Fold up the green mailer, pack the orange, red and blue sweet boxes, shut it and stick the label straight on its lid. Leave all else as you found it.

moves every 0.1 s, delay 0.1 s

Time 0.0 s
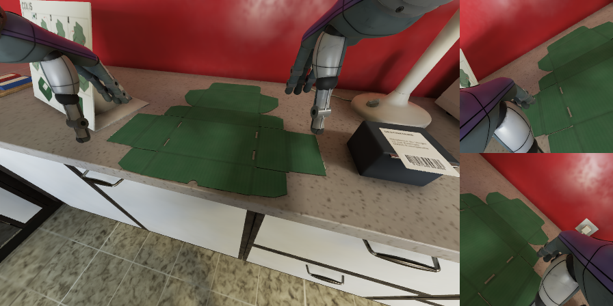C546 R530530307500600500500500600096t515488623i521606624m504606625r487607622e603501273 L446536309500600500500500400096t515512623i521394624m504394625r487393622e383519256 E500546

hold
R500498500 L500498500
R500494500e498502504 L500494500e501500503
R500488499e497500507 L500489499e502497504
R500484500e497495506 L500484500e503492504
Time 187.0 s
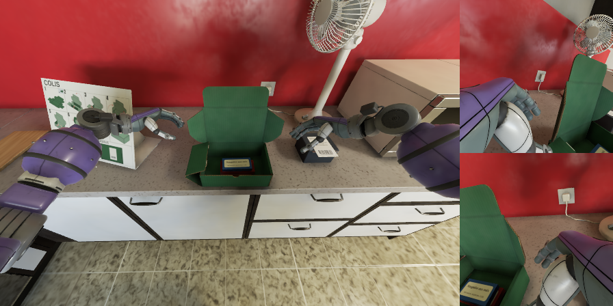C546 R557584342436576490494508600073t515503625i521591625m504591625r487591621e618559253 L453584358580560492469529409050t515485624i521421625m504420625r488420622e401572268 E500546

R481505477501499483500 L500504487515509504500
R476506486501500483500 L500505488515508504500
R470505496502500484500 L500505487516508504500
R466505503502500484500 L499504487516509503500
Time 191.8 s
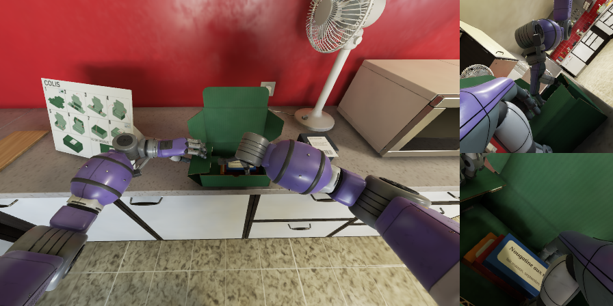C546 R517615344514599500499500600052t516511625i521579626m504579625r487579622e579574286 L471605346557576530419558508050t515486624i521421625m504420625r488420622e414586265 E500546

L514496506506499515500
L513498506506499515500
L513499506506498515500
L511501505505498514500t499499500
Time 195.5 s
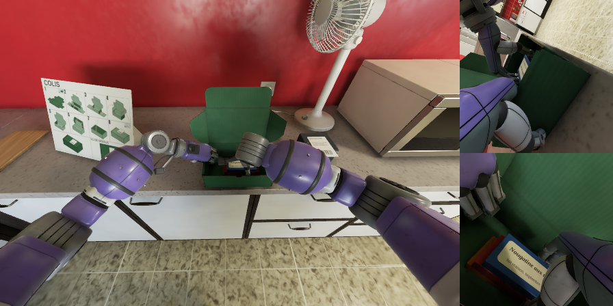C546 R518615344514599500499500600052t515511624i521578625m504579625r488579621e579573286 L477617353515587547401513507006t516462621i521442623m504440623r488439622e415584269 E500546

L497499500t501485494i499511496m500504499r500503500
L497499500t501483493i499513495m500506498r500504500
L496500501t502482493i500514495m500507498r500505498
Lt502481492i500515495m500508498r500506497
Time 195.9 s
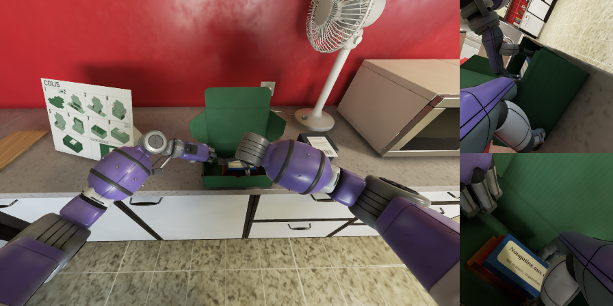C546 R517615344514599500499500600052t515511624i521578625m504579625r488579621e579574286 L477617352517587546401515508004t516461621i520442624m504441623r488441622e414584269 E500546

Lt502480491i499516494m500508497
L497500501t502479491i499517494m501509497
Lt502478491m501509496r501505498
hold
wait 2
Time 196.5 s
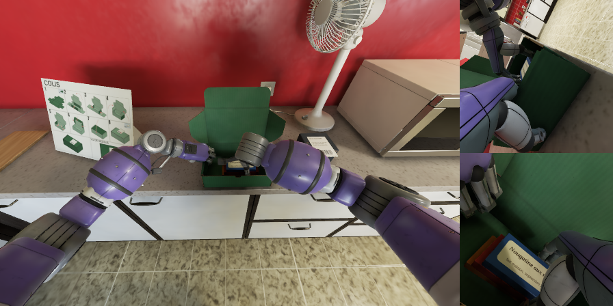C546 R517615344514599500499500600052t515511624i521579625m504579625r488579621e579574286 L477617353517587546402516508003t516461623i523443625m504442624r488442622e414584269 E500546

L498502500502499502500t500482492i497513494r500504498
L499502499505497503500t500485494i497512495m500508496
L500503498508496505500t500486495m500507497e492501491
L501503498511495507500t500488496i499511496r501503499
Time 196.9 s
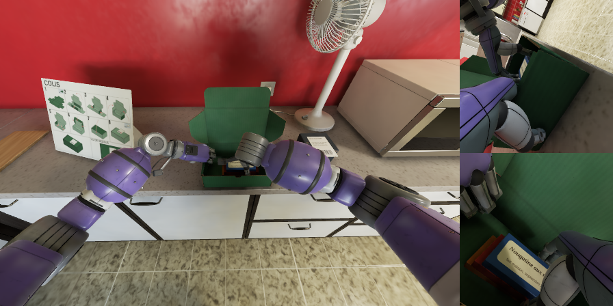C546 R517615344514599500499500600052t515511624i521579625m504579625r488579621e579574286 L477617352514585551401512506004t515461623i521443625m504442624r487442622e413584268 E500546

L502504497512494507500i500510497
L503505497512494507500t500488496i500509497r500502499
L503508497512496505500i500507497m500505497
L502511497511498503500
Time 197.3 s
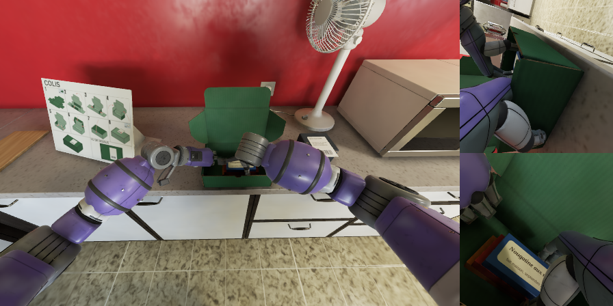C546 R517615344514599500499500600052t515511624i521579625m504579625r488579621e579574286 L478617352500575567400502499005t515464624i521445624m504444624r488443621e412587262 E500546

L500515497509499502500i499505498r500499500
L500517497509500502500t502485495i499506498m500502500r500501500
L500518498r500501500
L499518498
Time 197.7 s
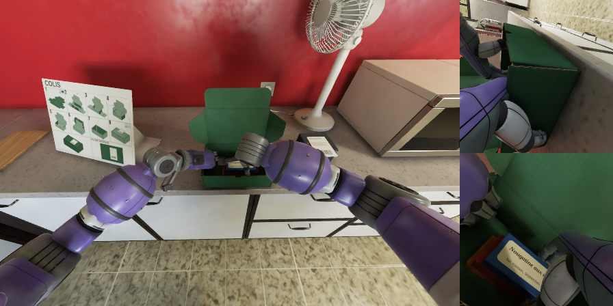C546 R517615344514599500499500600052t515511624i521578625m504579625r488579621e579574286 L478617352497571571400500496005t515464624i521445624m504444624r488443621e412588261 E500546

L499517498506502500500
Lt502486495
hold
L499516499t502488495i500505498m500502499
L499511499505503501500t502491497i500503499m500501500
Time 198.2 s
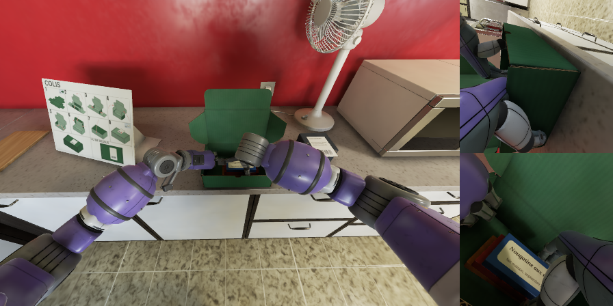C546 R517615344514599500499500600052t515511624i521578625m504579625r488579621e579574286 L478617352498571570400500496005t515465624i521445624m504444624r487443621e412588261 E500546

L499506499504503501500t501493498i500502499m501500500
L499501500504503500500t501494499i500501500
L500498500t501495499i500501500m500499500
L500495500t501496499i500501500r500499500
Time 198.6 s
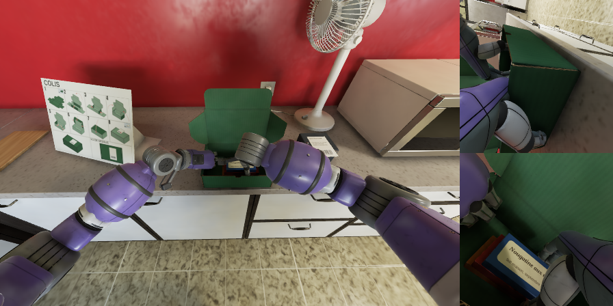C546 R517615344514599500499500600052t515511624i521578625m504578625r488579621e579574286 L478617352498572570400499498007t515465624i521444625m505443625r487443621e411587261 E500546

L500493500t500496499
L500495500t499495499i500502499m500501500
Lt499496499
hold
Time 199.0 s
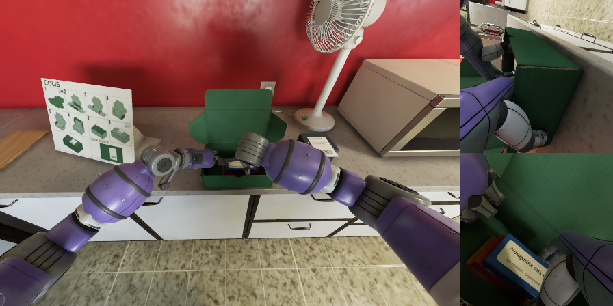C546 R517615344514599500499500600052t515511624i521578625m504579625r488579621e579573286 L478615352499569572400500499007t516465624i521443625m504443625r487442621e411587261 E500546

hold
R500500500t501510500i500495500m500498500r500499500 L500499500t499498500i500501500
R500497500t501500500i500499500m500499500r500499500 L500498499499500500500t500499500i500499500m500499500
R500492500t500499500i500501500m500501500r500501500 L500493496496499500500t500501500r500499500
R500486500t499499500i500501500m500502500r500502500 L500487492492497499500t500502500i500498500m500498500r500498500
R500480499t499499500i500502500m500503500r500503500 L499480488488496499500t500502500i500498500m500498500r500497500
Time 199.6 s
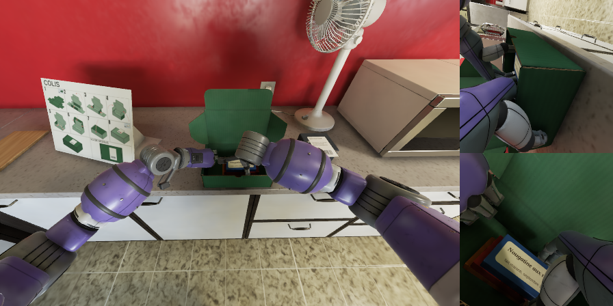C546 R517613344514599500499500600056t516508624i521580625m504580625r488579621e579572287 L478612350499572569400500498009t516466625i521442625m504442625r487442621e410586261 E500546

R500475498t500498500i500503500m500503500r500503500 L498475485484495499500t500503500i500497500m500497500r500496500
R500471495t500497500i500507500m500506500r500507500 L498472483482494499500t500508500i500491500m500491500r500491500
R502469492500500501500t500498500e505487506 L498473483482494499500t500513500i500486500m500486500r500489500
R509471490499500504500 L496476486483494497500t500516499i500483500m500484500r500488501
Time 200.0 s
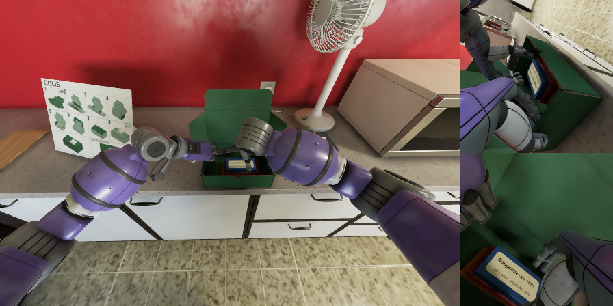C546 R517601342514599500499500600064t515506625i521585625m504585626r488585622e580568289 L477602343496586551400501490022t516472625i521435625m504435625r487434621e409581267 E500546

R517474490499500507500 L494478488483492495500t500517499i500483500m500483500r500486501
R523484491499499510500t500501500 L491486492485491493500t500513500i500487500m500487500r500486500
R526492492498499512500 L489492496487490490500i500492500m500492500r500488500
R528495493498499513500 L487496498488489489500
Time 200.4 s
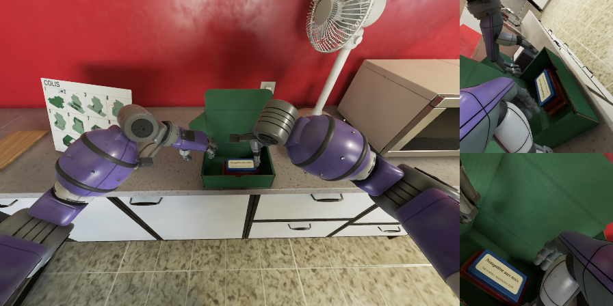C546 R525592338502600499498501600065t515506625i521587625m504587625r488587621e593566283 L474594338499596530403506478061t515491624i521415625m504415625r487417622e407578269 E500546

R529495494499499513500 L487496498489489489500
R528496494499499513500 L487496498489489489500
R528496494498499513500 L487496498489489490500
R528496494498500513500 L487496497489489490500
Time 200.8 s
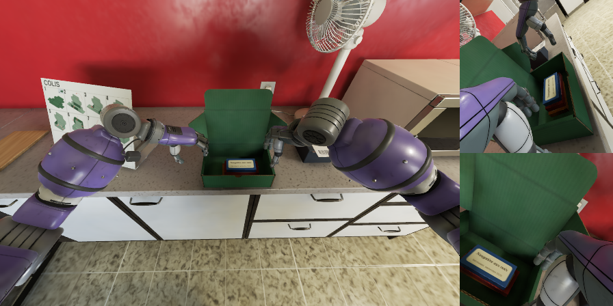C546 R535590336484599498497502600065t515507625i521587625m504587625r488587621e604564272 L470592336511598516409516462065t515493624i521413625m504413625r487412622e405579266 E500546

R529496494499500513500 L486496497489489489500
R529496494499499513500 L486497498488489489500
R527496494499499513500 L487496498489489490500
R526496496498499513500 L486496497489489490500
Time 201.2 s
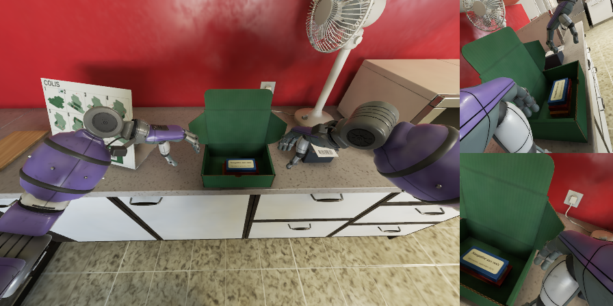C546 R548587333463593495495503600065t515507625i521587625m504587625r488587621e619556254 L464590334527596500421522442065t515493624i521413625m504413625r487412622e402579261 E500546

R524496499498499513500 L486497497489489489500e497504489
R521496504499500513500 L486497498489489489500
R517496510499500513500 L487497498489489490500
R513496516499499513500e499502502 L489497502489489490500
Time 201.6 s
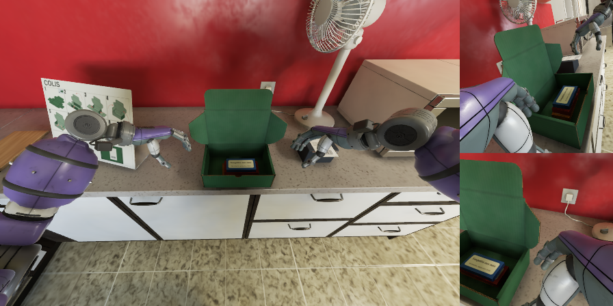C546 R556585333448585493493504600065t515507625i521587625m504587625r488587621e622552248 L459588333541591492434524428065t515493624i521413625m504413625r487412622e401580257 E500546

R509497521499499513500 L491496508489489489500
R506497525499499513500 L494496515489489489500
R503497528499499513500 L496495521489489489500
R502497529499500512500 L498495525489489490500
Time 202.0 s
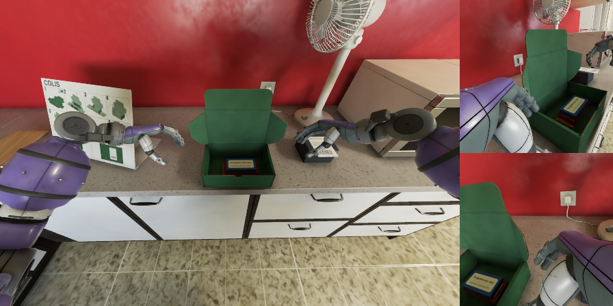C546 R560583343431571490490504599065t515507625i521587625m504587625r488587621e618558254 L455586337559579485453519414065t515493624i521413625m504413625r487412622e402581258 E500546

R503496529499500512500 L499495527489489490500
R503496529499499513500 L499495527489489489500
R501497530499499512500 L499495526489489489500
R497498530499497508500 L499495526489489490500
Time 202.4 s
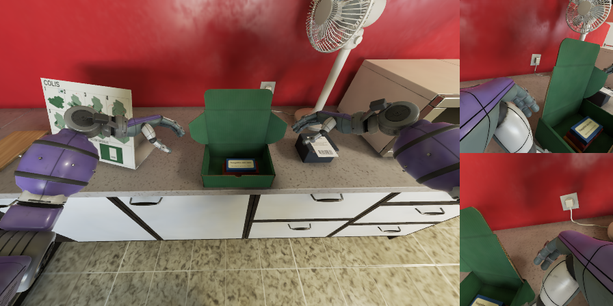C546 R561581354420558488488504599065t515507625i521587625m504587625r488587621e612563262 L455583347572567484468511406065t515493624i521413625m504413625r487412622e405580263 E500546

R492498530500494503500 L500495527490489490500
R487499527501492498500 L504495530492493493500
R484500523501491495500 L510497533493499497500
R482500517501492496500 L518498533497506502500
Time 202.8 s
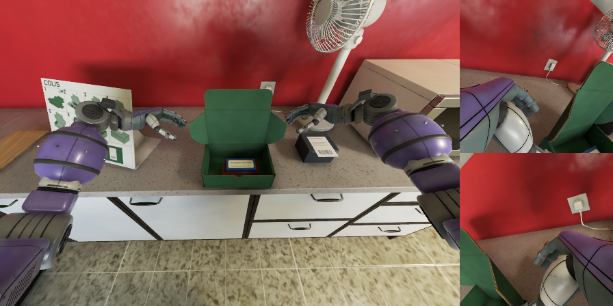C546 R557580366417553481480503598065t515507625i521587625m504587625r488587621e600563278 L456580359583554485482500402065t515493624i521413625m504413625r487412622e410578272 E500546

R480500512500494498500 L524499528500510504500
R482501507500496499500 L526499517501508504500
R486500504 L524500508501505502500
R492500501500499499500 L514501503
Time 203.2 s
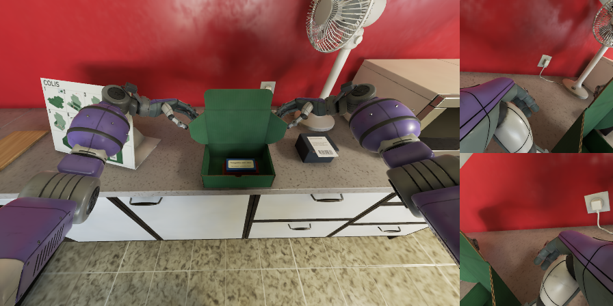C546 R549580371422556473470504595065t515507625i521587625m504587625r488587621e590559288 L465580370579556474472496404065t515493624i521413625m504413625r487412622e421568287 E500546

hold
L500500500500500500500
hold
hold
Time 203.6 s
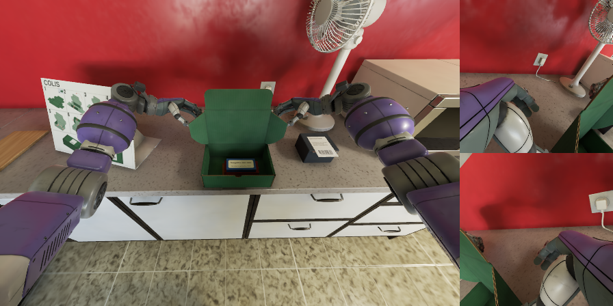C546 R547580371422557472469504595065t515507625i521587625m504587625r488587621e589559289 L469580371578556473469496405065t515493624i521413625m504413625r487412622e423568289 E500546

R499500498501500501500t500502500i500497500m500497500r500497500 L501500497501500500500t500497500i500504500m500503500r500502500
R497499495502500501500t500505500i500494500m500495500r500495500 L502499494502500500500t500494500i500506500m500505500r500504500
R495499493503500500500m500495500r500495500 L503499492503499500500i500506500m500505500r500504500
R495499491503500500500t500504500i500495500m500495500r500495500 L505499491503499500500t499496500i500505500m500505500r500505500
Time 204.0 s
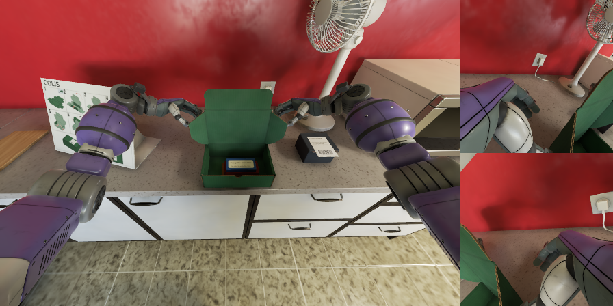C546 R546580370422556473469502595058t515510625i521583625m504583625r488584621e590560287 L470580369578557474470498405057t516489624i521418625m504417625r487415622e423569287 E500546

R494500487505500500500t500504500i500495500m500495500r500495500 L506500487505500500500t499496500i500505500m500505500r500505500
R492500481508500500500t500504500i500495500m500495500r500495500e518512477 L508500482508501500500t500496500i500505500m500505500r500505500
R488501477510500500500t500504500i500495500m500495500r500495500 L512501478510500500500t501496500i500505500m500505500r500505500
R484501477510500500500t500504500i500495500m500495500r500495500 L516502477510500499500t501496500i500505500m500505500r500505500
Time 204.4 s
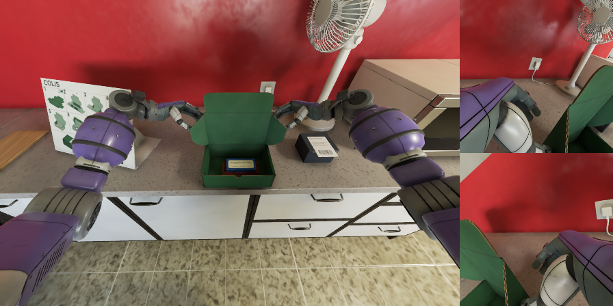C546 R543580364422560479469493595047t515515624i521577625m504577626r488577622e596565280 L472580363578560480470507405046t514484624i521424625m504423625r487421622e420576281 E500546

R480502483506499501500t500504500i500495500m500495500r500495500 L520502483506500499500t501496500i500504500m500505500r500506500
R479501491t501504500i500495500m500495500r500495500 L521501492t501496500i500504500m500505500r500506500
R479501498t502505500i500495500m500495500r500495500 L522501498t501496500i500504500m500505500r500506500
R481500501t502505500i500495500m500495500r500495500 L520501500t502496500i500504500m500505500r500506500
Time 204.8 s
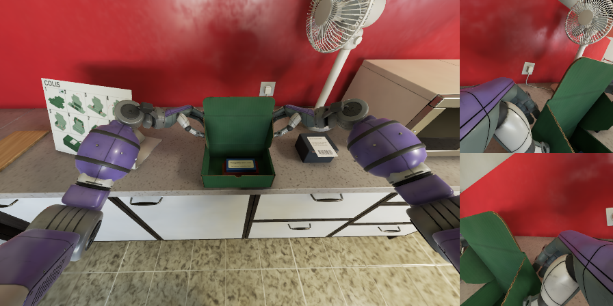C546 R534581358422560483468486594035t513519624i521569625m504569626r488570622e599570274 L482581358578561485470515406034t513479624i521430625m504430625r487429622e420583275 E500546

R485500502t502501500i500495500m500494500r500495500 L515500502t502501500i500504500m500505500r500506500
R489500502t502498500i499500500m500494500r500495500 L512500503t502502500i500504500m500505500r500506500
R492500503i500501500m500494500r500495500 L508500503i500504500m500505500r500506500
R494500503m500494500r500495500 L506499503500500500500i500499500m500505500r500506500
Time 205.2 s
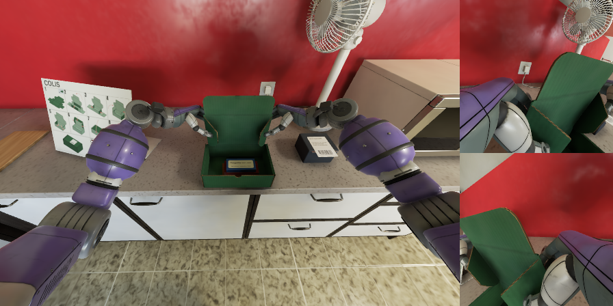C546 R529580359422560483468485594031t513519624i521567625m504562626r488564622e597571275 L487581359578561485470515406031t514481624i521435625m504437625r487437622e423583277 E500546

R496500502t502509499i500496499m500499499r500496500 L504499503m500505500r500506500
R497500502t503520496i500490497m500498498 L503500502m500505500r500506499
R497500502t503529492i499485495m500495497 L503500502t502492499i500504499m500500499r500501499
Rt502525492i500486496m500493497 Lt502481497i499510498m500503498
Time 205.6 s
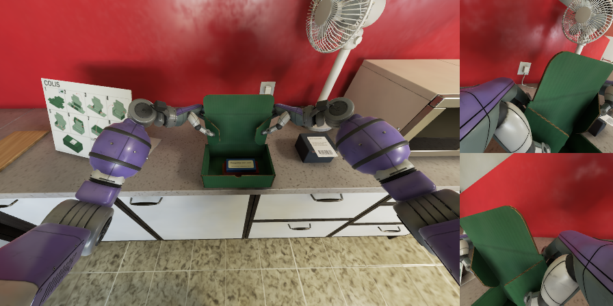C546 R528580360422560483468485594012t515532622i521561623m504559624r488560622e596571276 L488580360578561484470515406029t514481624i521434625m504441625r487444621e424582278 E500546

Rt501514496i500488497m500494498r500498500 L501500501499500500500t503471493i499515496m500505497
R500500500499500500500i500489497r500497500 Lt502475492i499514495m500508496
R501500501t500512496i499488496m501497500 L499501501499500500500t501482494i500515495m501511496r500501500
R502501501499500500500t500516494i499486495m501495499r500497500 L498501501499500500500t500491497i500514495m500506499r500504500
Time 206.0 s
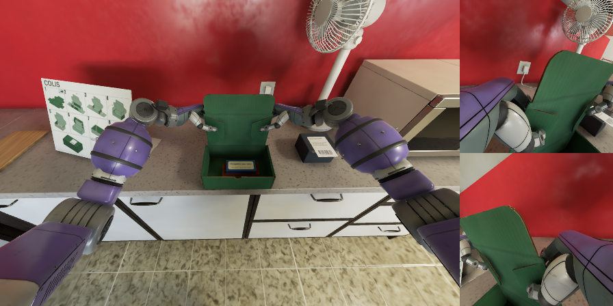C546 R528580360422560482468486594004t516536622i521557623m504554622r488558622e596571277 L488580360578561484470514406004t516463621i520442623m504445623r487442621e424582278 E500546

R502501500499500500500t500517494i499486495m500494499r500495500 L498500500498500500500t499494499i500511497m500504500
R502501500498500499500t500518493i500485495m500494498r500495500 L498501500t499490497i499512496m500504499
Rt500519493m500494498r500496500 L498501500t499486495i499513495m500505498
Rt500520492i499485494m501493497r500497500 Lt500485494
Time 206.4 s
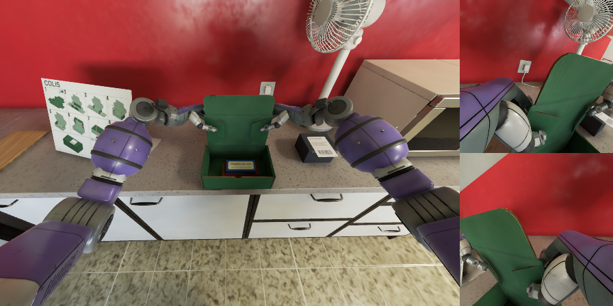C546 R528580360422560481468488594003t516536622i522555624m504552623r488552622e595570277 L488580360578560483470512405004t516464622i521444624m504447624r487446621e424582279 E500546

R502501501500500500500t499521492i498485494 Lt500481493i499516494m501509497r500502500
Lr500504500
R502501499501500500500 L499501499501500500500t499481493i498517493m501509496r500505500
R502503489507501500500 L499503489507501500500i498516493m500509496
R501504478513501500500 L499505479513501501500
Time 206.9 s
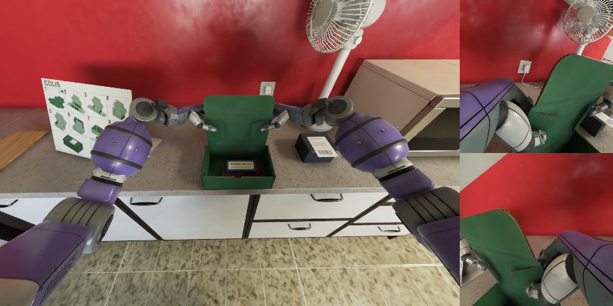C546 R528580360422560482469488594003t516535623i522555625m505552624r488550622e596570277 L488580360578560483470513405003t516465623i520445624m505448625r487450621e424582278 E500546

R501505478514500499500m500492497 L499506479513501501500
R501505485512500500500t498522491m500491496r500496498 L499506485511501500500t499479492m500509495r501504498
R501506489510500500500 L499506489510501500500
R501507489510499500500e507506484 L499507489510500500500
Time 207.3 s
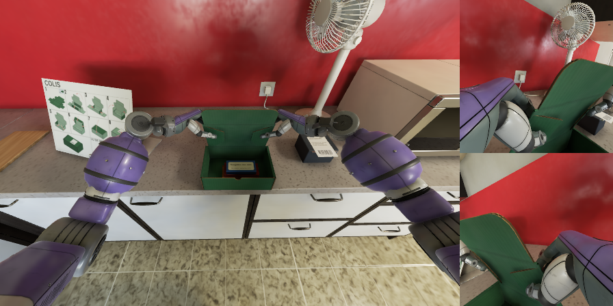C546 R528582352422562496470468590003t516535623i522554624m505552624r487549621e601576265 L488582352578562495469532410003t515466623i520447624m503448624r487451621e421590267 E500546

R501508489510499499500e505507484 L498508489510500500500
R501508489510500499500e502510484 L498509490510500501500
R501509490510500500500e500511483 L498510491510500501500t499478491i500513494m502509495r501503499
R501509491510500500500 L498510491510500500500
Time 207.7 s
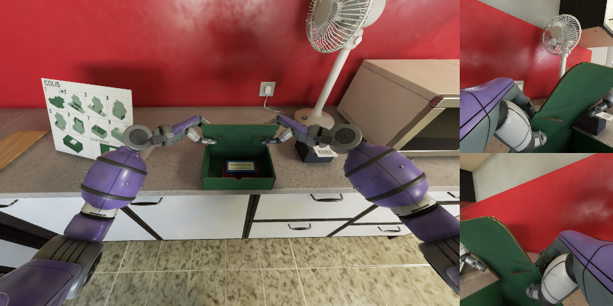C546 R528584349422563504470456585003t515535623i522553624m505552624r487549621e602578260 L488584349578562504469544416003t515466623i520447624m503449624r488451621e421593262 E500546

R501510492510500499500i498488495m500491495 L498510492510500500500
R501511492510499499500 L499511492510500500500
R501511492510499500500 L499512492510500501500
R501511493509500500500 L499512493509500501500t498478491i501511495m500510495
